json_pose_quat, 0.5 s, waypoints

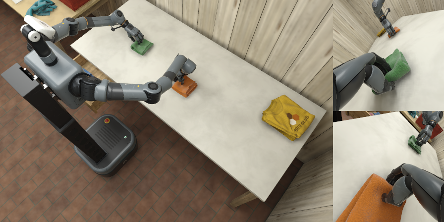R 591 -343 821, 1 -20 -98, 1 98 -20, 33, tips 17 24 123, 26 72 124, 6 74 124, -15 72 121. L 656 127 822, 4 -22 -97, -19 96 -22, 30, tips 17 -27 122, 26 -72 124, 6 -73 124, -15 -72 121. Base. Camera -105 -928 2230, 30 32 -90, 66 -75 -4
{"right": {"position": [0.591, -0.343, 0.821], "rotation": [0.007, 0.002, 0.995, -0.100], "gripper": 0.033, "thumb": [0.017, 0.024, 0.123], "index": [0.026, 0.072, 0.124], "middle": [0.006, 0.074, 0.124], "ring": [-0.015, 0.072, 0.121]}, "left": {"position": [0.656, 0.127, 0.822], "rotation": [0.009, -0.099, 0.989, -0.112], "gripper": 0.030, "thumb": [0.017, -0.027, 0.122], "index": [0.026, -0.072, 0.124], "middle": [0.006, -0.073, 0.124], "ring": [-0.015, -0.072, 0.121]}, "base": [0.000, 0.000, 0.000]}

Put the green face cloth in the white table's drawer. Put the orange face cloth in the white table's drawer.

{"right": {"position": [0.591, -0.349, 0.818], "rotation": [0.003, 0.002, 0.995, -0.101], "gripper": 0.000, "thumb": [0.018, 0.043, 0.119], "index": [0.024, 0.059, 0.122], "middle": [0.006, 0.065, 0.123], "ring": [-0.015, 0.065, 0.121]}, "left": {"position": [0.658, 0.121, 0.820], "rotation": [0.009, -0.099, 0.989, -0.111], "gripper": 0.000, "thumb": [0.019, -0.042, 0.118], "index": [0.025, -0.061, 0.122], "middle": [0.006, -0.065, 0.123], "ring": [-0.015, -0.065, 0.121]}, "base": [0.000, 0.000, -0.001]}
